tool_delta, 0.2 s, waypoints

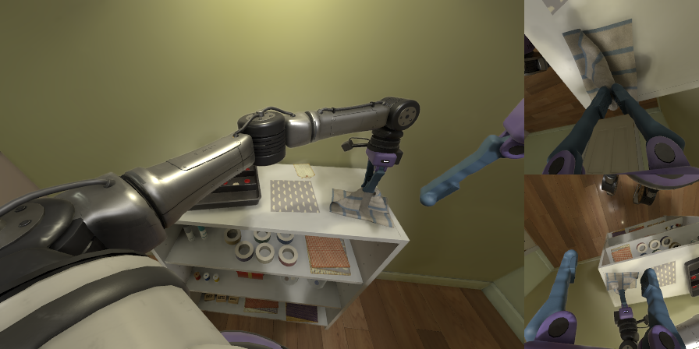R 261 160 128, 0 100 0, -80 0 60, 100. L 313 351 389, 1 99 -14, 26 13 96, 2. Camera 422, 0 62 79, 100 0 0

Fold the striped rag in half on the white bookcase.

R500500500 L501519519503498500499
